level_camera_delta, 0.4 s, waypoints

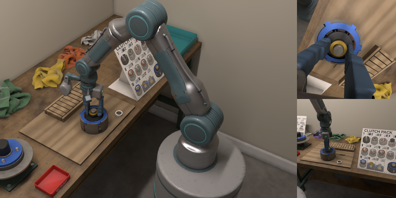R -217 1013 1086, -5 100 -1, -98 -4 18, 40. Base. Camera 1108, 3 65 76, 100 -5 0

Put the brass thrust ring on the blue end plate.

R499504500500500500510 B500500500
